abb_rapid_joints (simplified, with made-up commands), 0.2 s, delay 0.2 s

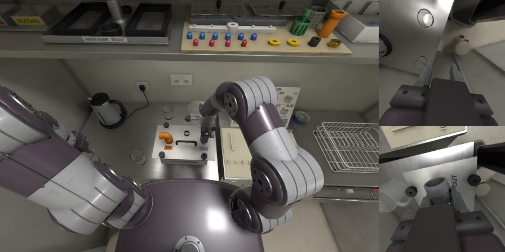R joints -20 15 45 89 -1 31 112, 400 -66 227, 0 -1 -100, -100 2 0, 44. L joints 54 -6 21 124 1 41 -136, 217 402 361, 1 0 -100, -99 -16 -1, 44. Torso joints 940. Base. Camera 12 3 904, 55 2 -83, 3 -100 0
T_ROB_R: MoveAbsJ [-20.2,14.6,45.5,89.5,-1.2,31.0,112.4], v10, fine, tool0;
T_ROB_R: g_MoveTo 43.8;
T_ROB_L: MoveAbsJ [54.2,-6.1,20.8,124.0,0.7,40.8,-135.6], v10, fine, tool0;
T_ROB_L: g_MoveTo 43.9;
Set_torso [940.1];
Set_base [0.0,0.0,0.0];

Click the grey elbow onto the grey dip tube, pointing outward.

T_ROB_R: MoveAbsJ [-20.3,15.0,45.6,89.2,-1.3,30.6,112.6], v20, fine, tool0;
T_ROB_R: g_MoveTo 34.0;
Set_base [0.0,-0.1,0.0];
